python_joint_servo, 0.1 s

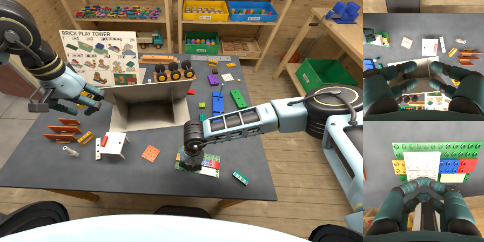R joints 81 17 -116 107 -103 65 11, 318 -16 863, -7 1 -100, -13 -99 0, 0, tips 18 -5 131, 19 5 130, -19 5 131, -19 -5 131. L joints 79 78 -61 128 -80 104 142, 360 289 1133, 1 -2 -100, -2 100 -2, 21, tips 19 19 109, 19 -19 109, -19 -19 109, -19 19 109. Torso joints 779. Base. Head 4 56. Camera 120 6 1467, 56 4 -83, 7 -100 0
right.servo_j([1.419, 0.304, -2.021, 1.874, -1.804, 1.140, 0.199])
right.gripper.move(0.000)
right.move_thumb(0.018, -0.005, 0.131)
right.move_index(0.019, 0.005, 0.130)
right.move_middle(-0.019, 0.005, 0.131)
right.move_ring(-0.019, -0.005, 0.131)
left.servo_j([1.386, 1.368, -1.069, 2.232, -1.394, 1.820, 2.474])
left.gripper.move(0.021)
left.move_thumb(0.019, 0.019, 0.109)
left.move_index(0.019, -0.019, 0.109)
left.move_middle(-0.019, -0.019, 0.109)
left.move_ring(-0.019, 0.019, 0.109)
torso.move(0.779)
base.move(0.000, 0.000, 0.000)
head.move(0.072, 0.978)

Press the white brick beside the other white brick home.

right.servo_j([1.390, 0.293, -2.034, 1.831, -1.811, 1.117, 0.175])
right.move_thumb(0.018, 0.021, 0.113)
right.move_index(0.019, -0.031, 0.102)
right.move_middle(-0.019, -0.031, 0.102)
right.move_ring(-0.019, 0.031, 0.101)
left.servo_j([1.386, 1.362, -1.070, 2.220, -1.396, 1.823, 2.468])
torso.move(0.778)
